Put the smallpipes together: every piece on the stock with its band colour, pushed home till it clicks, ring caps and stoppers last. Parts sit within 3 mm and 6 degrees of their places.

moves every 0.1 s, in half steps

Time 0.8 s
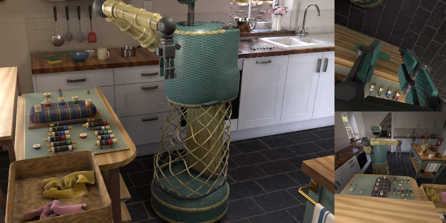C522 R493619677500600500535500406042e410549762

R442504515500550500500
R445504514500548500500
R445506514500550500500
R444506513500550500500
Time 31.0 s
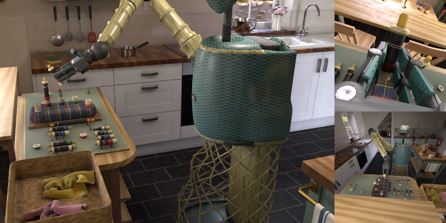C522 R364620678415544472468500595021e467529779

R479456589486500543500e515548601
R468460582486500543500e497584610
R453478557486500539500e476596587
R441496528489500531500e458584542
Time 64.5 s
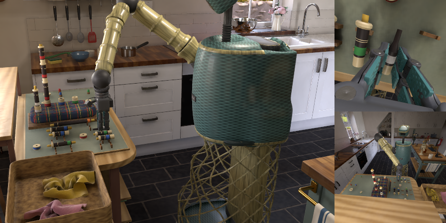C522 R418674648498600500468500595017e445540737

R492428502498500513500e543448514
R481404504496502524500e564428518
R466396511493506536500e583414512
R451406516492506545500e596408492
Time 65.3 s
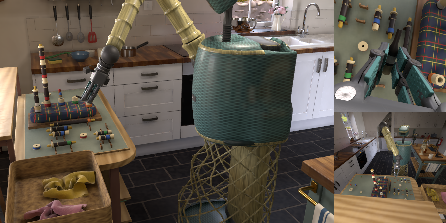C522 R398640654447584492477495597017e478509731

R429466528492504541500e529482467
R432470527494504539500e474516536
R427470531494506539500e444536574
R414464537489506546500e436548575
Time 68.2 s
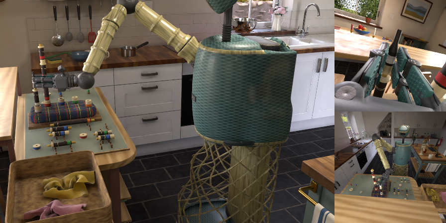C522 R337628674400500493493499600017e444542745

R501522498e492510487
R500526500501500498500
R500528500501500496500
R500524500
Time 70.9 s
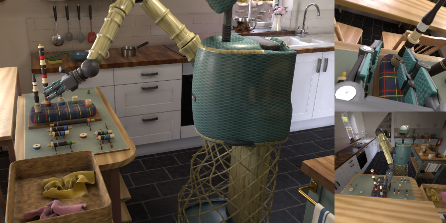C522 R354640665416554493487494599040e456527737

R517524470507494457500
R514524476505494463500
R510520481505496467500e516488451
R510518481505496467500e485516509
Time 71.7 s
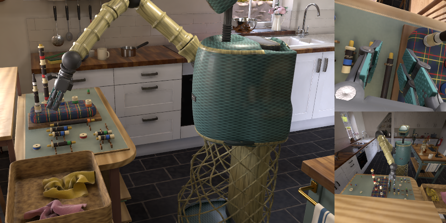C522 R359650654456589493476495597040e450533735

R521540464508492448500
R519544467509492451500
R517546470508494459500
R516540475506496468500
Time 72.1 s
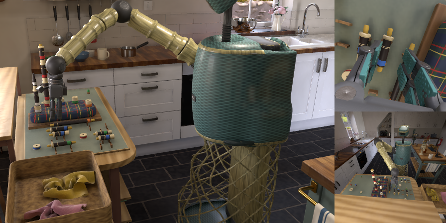C522 R364660646493600498469500595040e436552734

R511526483506496480500
R505514492504498491500
hold
hold
hold
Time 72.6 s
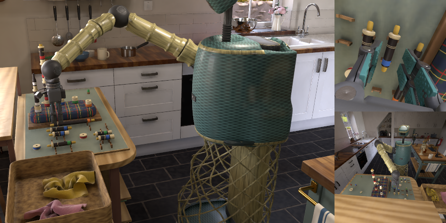C522 R365663645500600500468500595040e433558731

R500500500
R500508500
R500522500
R500536500498500499500
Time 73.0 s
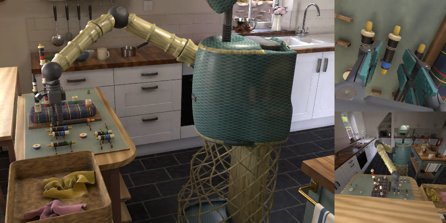C522 R365666645500600500468500595040e433559731

R500544500
R502544501
R503532499
R501520498
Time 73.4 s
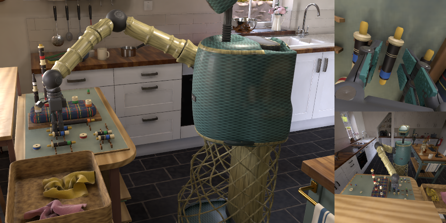C522 R365675645500600500468500595040e430563730

R500508500
R500502500
hold
hold
R501498498500500500460
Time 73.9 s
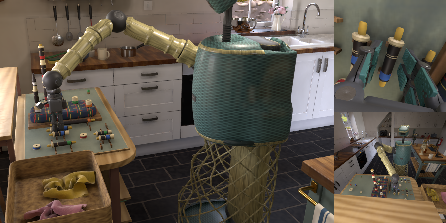C522 R365675645500600500468500595040e430564730

hold
hold
R500500500
hold
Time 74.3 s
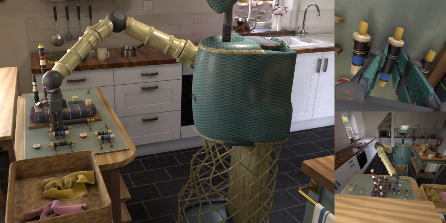C522 R365675645500600500468500595019e430564730

hold
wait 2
R500484500
R501462503501500503500
R500434507503506514500e532440499
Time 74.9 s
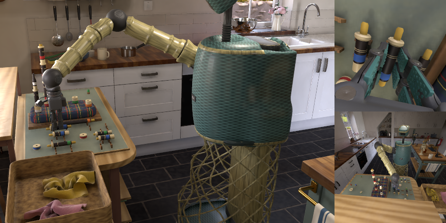C522 R364673645500600500468500595019e431562731

R498416513507514526500
R496418517507518536500
R496436521509520542500
R495450526510522543500
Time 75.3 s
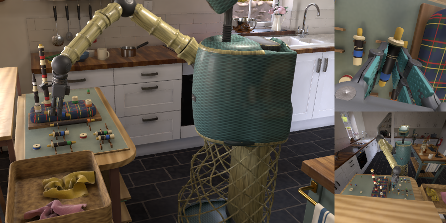C522 R364655649475597506482489598019e444541727

R496454528511524545500
R500458533511524545500
R502462540511524545500
R502468544509524544500e590444382
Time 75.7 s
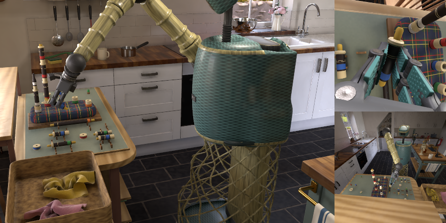C522 R363647655449584518502481598019e462524710

R504474545509524544500
R506476549511524545500e574482381
R506478552514524545500e543500420
R507480555511524545500e512510460
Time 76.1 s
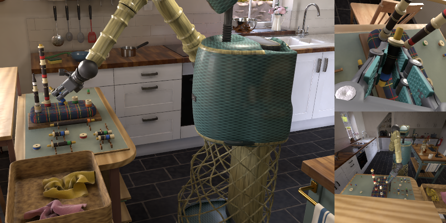C522 R365640667427558536530479593019e477518688

R506484557511524545500e488516485
R506486557511522545500e469524496
R504488555511522545500e455530506
R495492559509522544500e442542515
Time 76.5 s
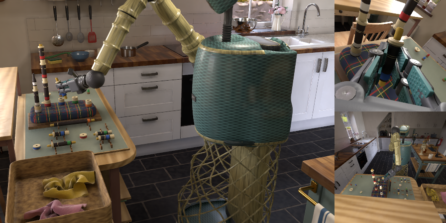C522 R366636679420533550549485586019e472522688

R485498562509522542500e443550503
R473506559509518534500e443552499
R466512547507514526500e436552520
R470512535503510517500e447542525
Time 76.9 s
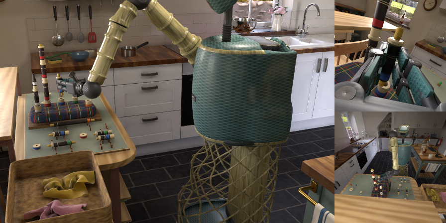C522 R361637692423505564564497577019e459532691

R476512525502506511500e469528511
R487506513e486518500
R494502506
R497502505502500501500
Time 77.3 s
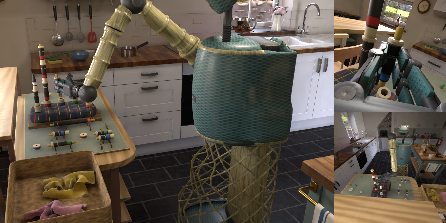C522 R357638696425501566566500575019e455537692

R498502503
hold
hold
hold
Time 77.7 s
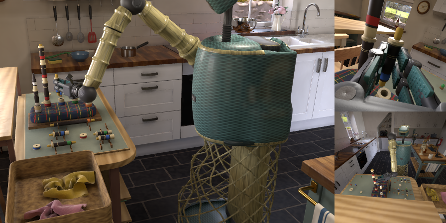C522 R356638697425500566566500575019e455537692

hold
R507504504
R513510509
R511514509499500502500
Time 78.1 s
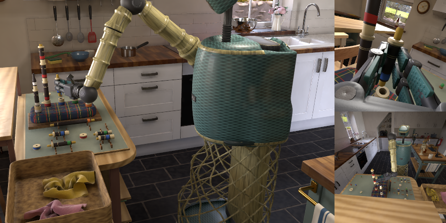C522 R358640698425500566566500575019e454537692

R507516507
R505518503
R503516499
R501516498
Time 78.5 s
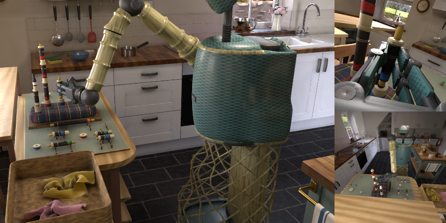C522 R359643699425500566566500575019e453539692

R500518500
R500520500
R500524500499500497500
R501524498498500496500
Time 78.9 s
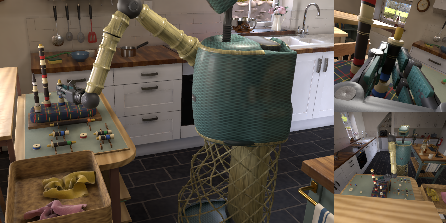C522 R359647699425499566566500575019e451542691

R501526498496500495500
R500526500
R501520498
hold
hold
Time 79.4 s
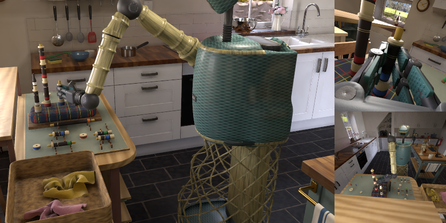C522 R359648699425499566566501575019e450543691

R501508498498500496500
R501498498499500497500
R501496498
hold
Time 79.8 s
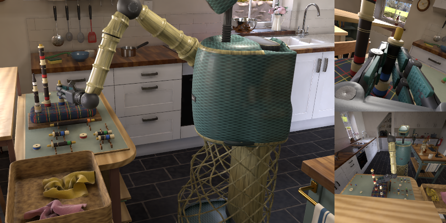C522 R359648699425500566566500575019e450542691

hold
R501498498500500500500
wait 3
R503498499500500500513
hold
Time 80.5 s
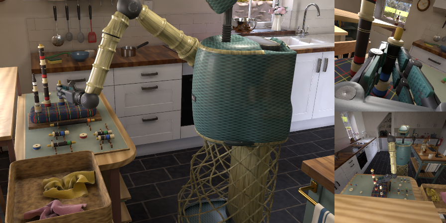C522 R359648699425500566566500575025e450542691

hold
R500500500
hold
hold
hold
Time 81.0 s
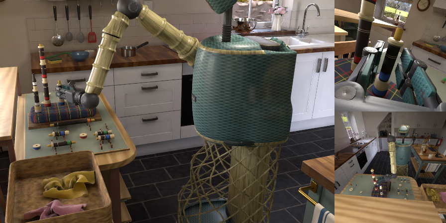C522 R359648699425500566566500575032e450542691

R512498489500498500508
R527496477498498496500
R535486468495492485500
R539478463494486472500
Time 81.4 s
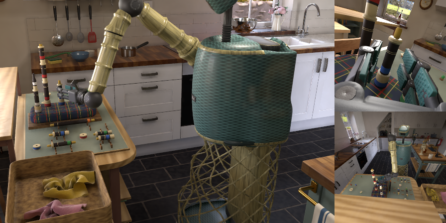C522 R363646694423505564564498577040e454538692

R532480462494482462500
R519486460491480458500
R509492453490478457500
R507496449491478456500
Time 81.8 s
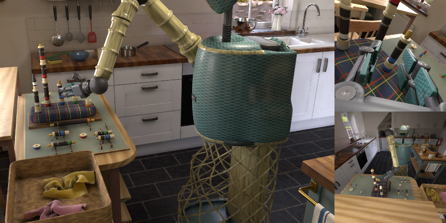C522 R368643685420532551549486586040e461526705

R505498448493478457500e514474562
R502500449491478458500e506484559
R501502448491478458500
R499504447490478457500
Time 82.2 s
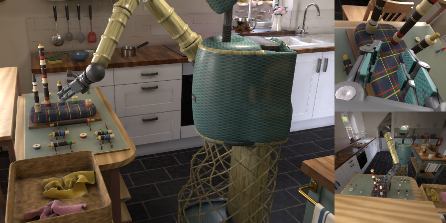C522 R370643674428559536528478593040e462522717

R500504445490478457500
R500504445490478457500
R500506445491478456500
R501508448491478456500
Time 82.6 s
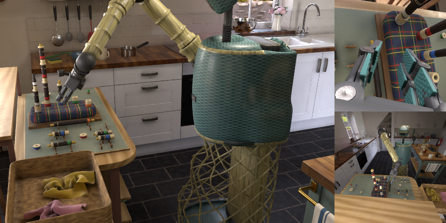C522 R370644661447582521505479598040e456527730

R501510448490478457500
R500510445488478456500
R501514448490478457500
R501520448493480460500
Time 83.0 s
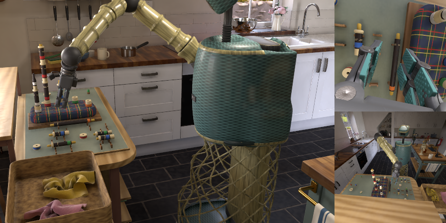C522 R371646649474596507483488598040e444541738

R502538439492480461500
R503556430491482463500
R502566442495488475500
R501562458498494489500
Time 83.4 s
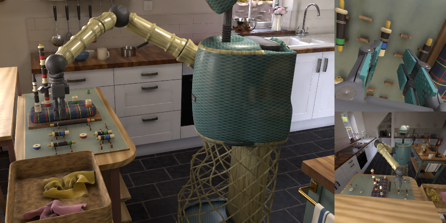C522 R371657636498600501469499595040e433559731

R502542475
R502522489
hold
R500502500
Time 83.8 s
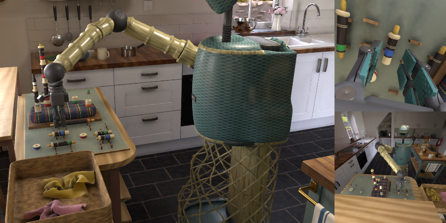C522 R371663633500600500468500595040e431563728

hold
hold
R501516498501500498500
R501534498
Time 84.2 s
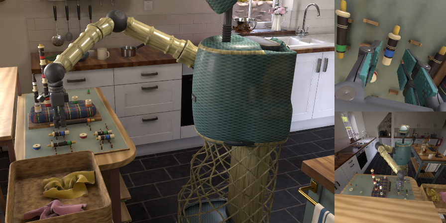C522 R371664632500600500468500595040e430564727

R498546499
R500546500498500499500
R503536499
R501524498
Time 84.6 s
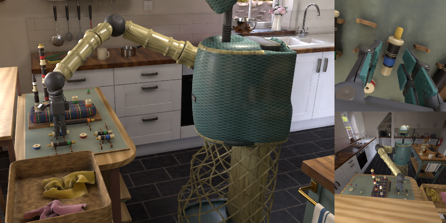C522 R371674632501600500468500595040e428569727

R501512498
hold
hold
R502498501500500500460
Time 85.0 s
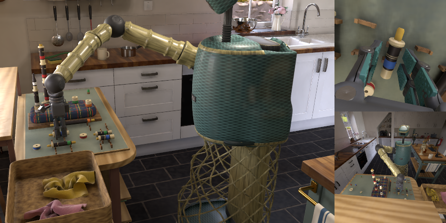C522 R371675632501600500468500595040e428570726

hold
hold
hold
hold
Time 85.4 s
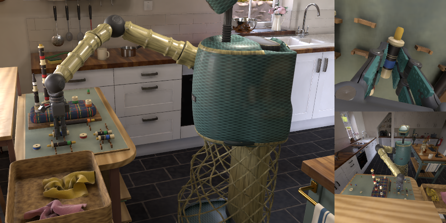C522 R371675632501600500468500595019e428570726

hold
R500482500
R499458502501500503500
R499424509497500512500
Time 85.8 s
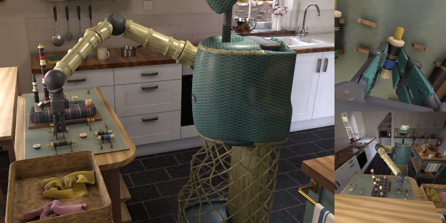C522 R371669633499600500468500595019e429567727

R498398521493500522500
R496392538489500536500
R496400553485500545500
R500414569483500548500e579396588
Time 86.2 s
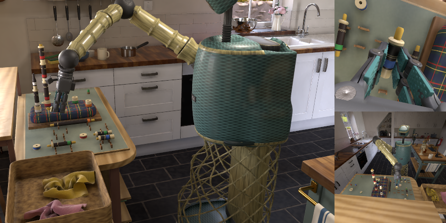C522 R370647642470595490468500595019e440548742

R507430581484500549500e587402583
R509444585486500546500e585418575
R511454586487500542500e576438569
R509462580487500537500e568452564
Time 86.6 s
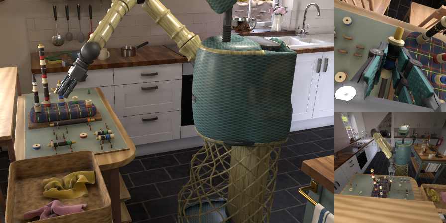C522 R372635661440577480468500595019e458530759

R509466573489500536500e552476570
R509466573489500536500e532514600
R509464578487500537500
R508460582486500539500
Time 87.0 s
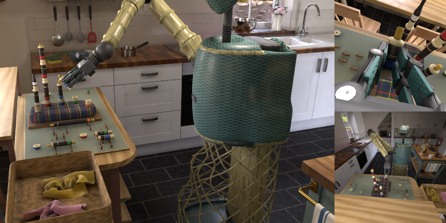C522 R374627678422556473468500595019e466531781

R508458582487500542500
R508458582486500543500e530572622
R502460580486502543500e531574609
R495462576486502543500e524600609
